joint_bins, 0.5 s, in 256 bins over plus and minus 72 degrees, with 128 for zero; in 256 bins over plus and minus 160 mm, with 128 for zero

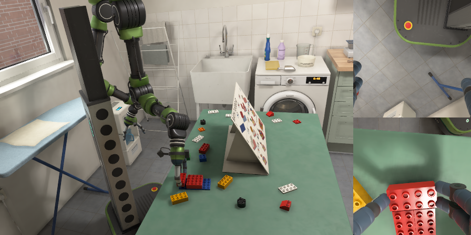R joints 87 -9 101 -28 -63 -133, 59 -601 919, 1 0 -100, 60 80 1, 57, tips 0 -37 145, 12 37 147, -12 37 147. L joints 0 -29 79 0 -87 0, 103 219 722, 4 0 -100, -100 0 -4, 126, tips 0 75 145, 12 -74 147, -12 -74 147. Torso joints 802. Base. Camera -293 -1399 1627, 37 81 -44, 88 -46 -11

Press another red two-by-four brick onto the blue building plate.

128 130 125 130 127 127 86 128 128 128 128 128 128 128 128 128 128 128 128 128 128 128 255 128 128 128 128 128 128 128 128 128 128 128 128 128
